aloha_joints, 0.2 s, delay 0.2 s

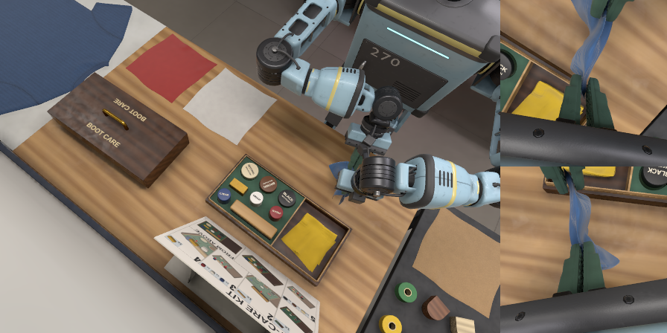R joints 99 11 -90 117 -127 93 87, 408 41 153, 44 12 -89, 30 -95 2, 3. L joints 102 20 -85 84 94 -93 -98, 490 66 152, -18 -6 -98, -31 95 -1, 8. Torso joints 466. Base. Camera 926 -31 969, -37 -19 -91, -56 82 6
[1.777, 0.357, -1.476, 1.470, 1.639, -1.632, -1.713, 0.07, 1.729, 0.195, -1.569, 2.038, -2.208, 1.616, 1.510, 0.02, 0.466, 0.000, 0.000, 0.000]

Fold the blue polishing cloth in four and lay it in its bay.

[1.780, 0.404, -1.448, 1.443, 1.606, -1.589, -1.508, 0.04, 1.764, 0.284, -1.568, 1.976, -2.178, 1.412, 1.123, 0.05, 0.466, 0.000, 0.000, 0.000]
